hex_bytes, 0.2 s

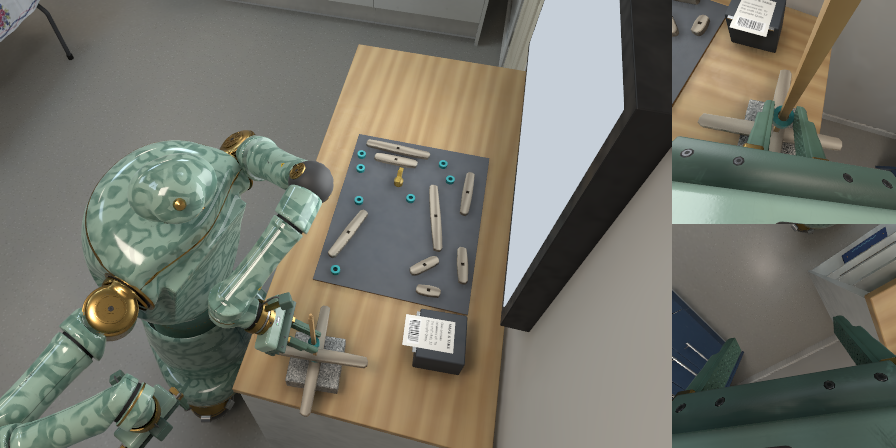R -360 1118 242, 0 100 0, 57 0 82, 110. L -62 1085 414, 76 64 -12, -17 1 -99, 23. Base. Camera 1239, -1 84 55, 100 1 0

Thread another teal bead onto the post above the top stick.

8008008008008008000006BF7FF908800800800FFF800800800
